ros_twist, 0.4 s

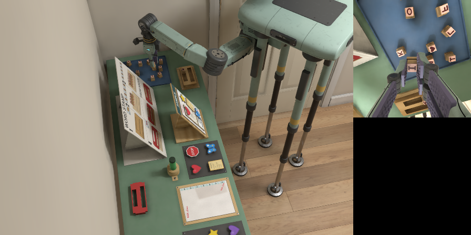R 561 379 905, 0 1 -100, 45 -89 -1, 15. Base. Camera -524 1391 2316, 42 -45 -79, -77 -64 -5

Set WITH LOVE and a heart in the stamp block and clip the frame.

twist: {linear: {x: -0.161, y: -0.095, z: 0.001}, angular: {x: 0.00, y: -0.01, z: -1.38}}
gripper: {position: 0.009}
cmd_vel: {linear: {x: 0.000, y: 0.000}, angular: {z: 0.000}}
